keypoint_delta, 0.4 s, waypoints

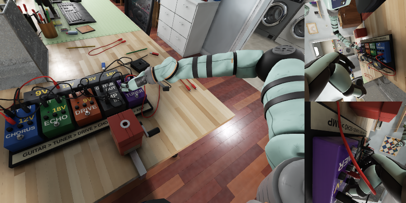R -71 408 424, -57 57 59, -71 2 -70, 12, tips 14 22 90, 14 56 91, 6 37 62. L -545 182 95, -8 64 76, -99 1 -12, 20, tips 13 -17 91, 14 -62 92, 5 -37 62. Base. Head -24 38. Camera 482, 7 77 64, 100 -10 0

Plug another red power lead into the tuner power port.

R514476479t500500500i500500500m500500500 L500500500505500500496500499t500500500m500500500 B500500500
